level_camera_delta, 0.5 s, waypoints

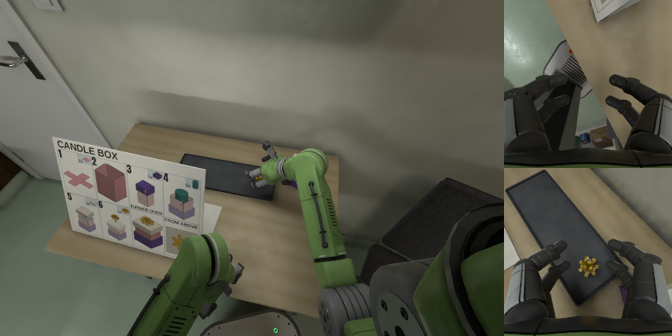R 24 654 474, -45 74 50, 74 0 68, 60, tips 18 -38 147, 18 37 146, -18 38 146, -18 -38 147. L -84 677 123, 0 100 0, 63 0 78, 58, tips 18 37 137, 18 -37 137, -18 -36 137, -18 36 137. Base. Camera 721, 0 80 60, 100 0 0

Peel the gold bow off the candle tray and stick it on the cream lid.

R500532500500497500490t500504500i500496500m500496500r500504500 L500500500500500500499t500500500i500500500m500500500r500500500 B500500500
